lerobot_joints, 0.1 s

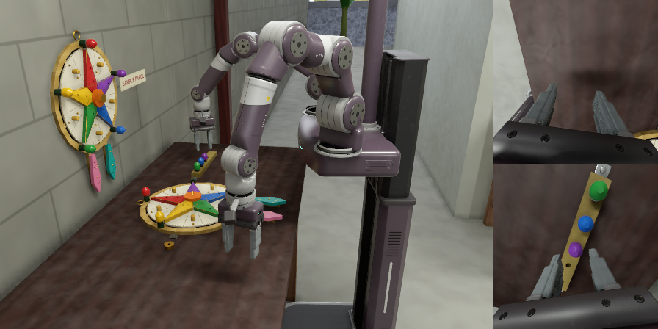R joints 17 47 24 69 0 40 51, 521 -326 86, 0 0 -100, 93 37 0, 42. L joints 44 22 41 95 0 22 -155, 317 431 94, 0 0 -100, 93 -36 0, 58. Torso joints 784. Base. Camera 253 1251 642, 5 -93 -37, -100 -5 -2
{"right_j1.pos": 16.8, "right_j2.pos": 47.1, "right_j3.pos": 23.8, "right_j4.pos": 68.8, "right_j5.pos": 0.3, "right_j6.pos": 40.1, "right_j7.pos": 51.2, "right_grip.pos": 45, "left_j1.pos": 43.5, "left_j2.pos": 21.9, "left_j3.pos": 41.0, "left_j4.pos": 95.1, "left_j5.pos": 0.2, "left_j6.pos": 21.6, "left_j7.pos": -155.1, "left_grip.pos": 61, "t1.pos": 784.4, "forward.pos": 0.0, "left.pos": 0.0, "turn_left.pos": 0.0}

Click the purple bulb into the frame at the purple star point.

{"right_j1.pos": 16.8, "right_j2.pos": 47.6, "right_j3.pos": 23.9, "right_j4.pos": 68.6, "right_j5.pos": 0.3, "right_j6.pos": 39.7, "right_j7.pos": 51.3, "right_grip.pos": 45, "left_j1.pos": 43.5, "left_j2.pos": 21.9, "left_j3.pos": 41.0, "left_j4.pos": 95.0, "left_j5.pos": 0.2, "left_j6.pos": 21.6, "left_j7.pos": -155.1, "left_grip.pos": 61, "t1.pos": 784.3, "forward.pos": 0.1, "left.pos": 0.0, "turn_left.pos": 0.0}
